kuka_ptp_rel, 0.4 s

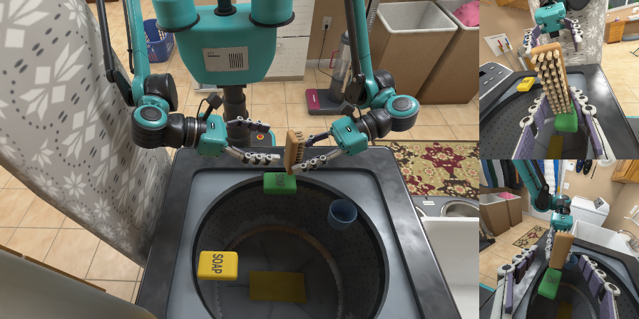R joints -9 67 131 67 92 -91, 652 156 193, -18 90 -39, 98 20 0, 84. L joints 27 71 147 69 101 -95, 643 228 122, 24 -91 -34, -97 -26 0, 43. Torso joints 341. Camera 1039 142 629, -61 -9 -79, -5 100 -7

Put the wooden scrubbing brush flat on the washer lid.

R: PTP_REL {A1 -0.15, A2 2.57, A3 -1.99, A4 1.11, A5 1.68, A6 -0.68}
L: GRIP(31.9)
